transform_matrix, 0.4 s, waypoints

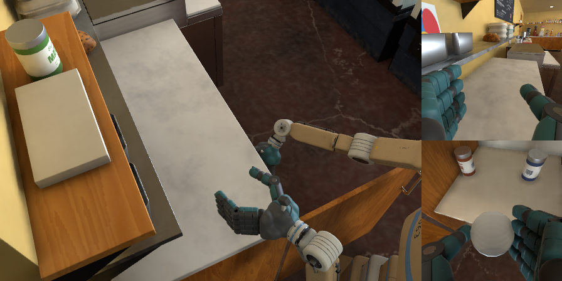R 676 -260 673, 30 65 -69, 88 -46 -6, 72, tips 0 -50 180, 43 48 184, 14 48 184, -14 48 184, -43 48 184. L 630 73 1199, 91 -39 -10, -40 -92 -1, 109, tips 0 69 180, 43 -66 184, 14 -66 184, -14 -66 184, -43 -66 184. Camera 496 554 2164, 23 -52 -82, -94 -35 -4
right matrix: 0.359 0.884 0.299 0.676 0.597 -0.464 0.654 -0.260 0.717 -0.056 -0.695 0.673; gripper: 0.072; thumb: 0.000 -0.050 0.180; index: 0.043 0.048 0.184; middle: 0.014 0.048 0.184; ring: -0.014 0.048 0.184; little: -0.043 0.048 0.184
left matrix: 0.090 -0.397 0.914 0.630 -0.047 -0.918 -0.394 0.073 0.995 -0.008 -0.101 1.199; gripper: 0.109; thumb: 0.000 0.069 0.180; index: 0.043 -0.066 0.184; middle: 0.014 -0.066 0.184; ring: -0.014 -0.066 0.184; little: -0.043 -0.066 0.184

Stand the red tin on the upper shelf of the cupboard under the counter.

right matrix: 0.381 0.855 0.351 0.721 0.633 -0.518 0.575 -0.174 0.674 0.003 -0.739 0.629; gripper: 0.057; thumb: 0.000 -0.025 0.175; index: 0.043 0.036 0.182; middle: 0.014 0.035 0.182; ring: -0.014 0.035 0.181; little: -0.043 0.036 0.182
left matrix: 0.089 -0.398 0.913 0.631 -0.045 -0.917 -0.395 0.074 0.995 -0.006 -0.099 1.199; gripper: 0.110; index: 0.043 -0.067 0.184; middle: 0.014 -0.067 0.184; ring: -0.014 -0.067 0.184; little: -0.043 -0.067 0.184
